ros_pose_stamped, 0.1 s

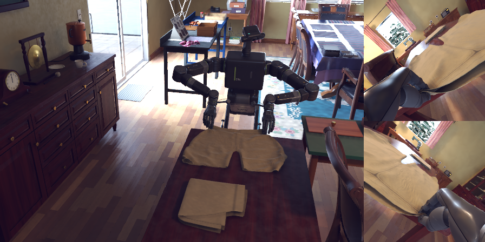R 582 -169 17, 34 0 -94, 94 0 34, 0, tips 15 38 125, 21 50 126, 3 48 125, -13 47 122, -28 49 109. L 581 168 16, 34 0 -94, -94 0 -34, 0, tips 16 -40 125, 22 -53 126, 6 -51 128, -12 -47 122, -28 -49 110. Base. Camera 2565 65 1026, -88 -19 -44, -21 98 0
right_pose: {position: {x: 0.5819, y: -0.1686, z: 0.0167}, orientation: {x: 0.696, y: 0.696, z: 0.123, w: 0.125}}
right_gripper: {position: 0.0000}
right_thumb: {thumb_x: 0.0153, thumb_y: 0.0376, thumb_z: 0.1247}
right_index: {index_x: 0.0214, index_y: 0.0504, index_z: 0.1257}
right_middle: {middle_x: 0.0032, middle_y: 0.0479, middle_z: 0.1254}
right_ring: {ring_x: -0.0127, ring_y: 0.0470, ring_z: 0.1218}
right_little: {little_x: -0.0279, little_y: 0.0494, little_z: 0.1094}
left_pose: {position: {x: 0.5809, y: 0.1683, z: 0.0164}, orientation: {x: -0.697, y: 0.696, z: -0.123, w: 0.123}}
left_gripper: {position: 0.0000}
left_thumb: {thumb_x: 0.0160, thumb_y: -0.0402, thumb_z: 0.1252}
left_index: {index_x: 0.0221, index_y: -0.0531, index_z: 0.1263}
left_middle: {middle_x: 0.0065, middle_y: -0.0506, middle_z: 0.1276}
left_ring: {ring_x: -0.0123, ring_y: -0.0470, ring_z: 0.1220}
left_little: {little_x: -0.0278, little_y: -0.0488, little_z: 0.1097}
base: {forward: 0.0000, left: 0.0000, turn_left: 0.000}

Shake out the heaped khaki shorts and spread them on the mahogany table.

right_pose: {position: {x: 0.5820, y: -0.1680, z: 0.0164}, orientation: {x: 0.696, y: 0.696, z: 0.123, w: 0.125}}
right_thumb: {thumb_x: 0.0163, thumb_y: 0.0396, thumb_z: 0.1217}
right_index: {index_x: 0.0214, index_y: 0.0574, index_z: 0.1257}
right_middle: {middle_x: 0.0032, middle_y: 0.0619, middle_z: 0.1254}
right_ring: {ring_x: -0.0137, ring_y: 0.0661, ring_z: 0.1238}
right_little: {little_x: -0.0300, little_y: 0.0664, little_z: 0.1114}
left_pose: {position: {x: 0.5810, y: 0.1685, z: 0.0163}, orientation: {x: -0.697, y: 0.696, z: -0.123, w: 0.123}}
left_thumb: {thumb_x: 0.0160, thumb_y: -0.0412, thumb_z: 0.1222}
left_index: {index_x: 0.0211, index_y: -0.0591, index_z: 0.1253}
left_middle: {middle_x: 0.0045, middle_y: -0.0626, middle_z: 0.1276}
left_ring: {ring_x: -0.0133, ring_y: -0.0630, ring_z: 0.1230}
left_little: {little_x: -0.0308, little_y: -0.0638, little_z: 0.1117}
base: {forward: -0.0001, left: 0.0000, turn_left: 0.000}
